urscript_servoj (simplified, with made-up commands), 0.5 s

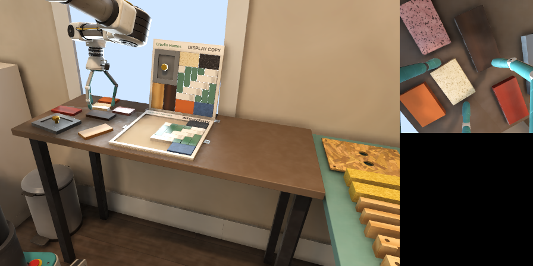R joints 59 35 -78 87 73 -87 -57, 563 -177 30, -16 4 -99, -30 95 8, 104, tips 0 -59 200, 51 29 200, -50 29 199. Torso joints 460. Base. Camera -523 -582 477, 88 -4 -47, -2 -100 5
servoj([1.0380, 0.6087, -1.3534, 1.5205, 1.2806, -1.5228, -1.0005])
rq_move(104)
set_thumb([0.000, -0.059, 0.200])
set_index([0.051, 0.029, 0.200])
set_middle([-0.050, 0.029, 0.199])
set_torso([0.460])
set_base([0.000, 0.000, 0.0000])

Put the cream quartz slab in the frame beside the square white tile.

servoj([1.0241, 0.5997, -1.3593, 1.4985, 1.2680, -1.5038, -1.0115])
rq_move(103)
set_thumb([0.000, -0.058, 0.200])
set_middle([-0.051, 0.029, 0.199])
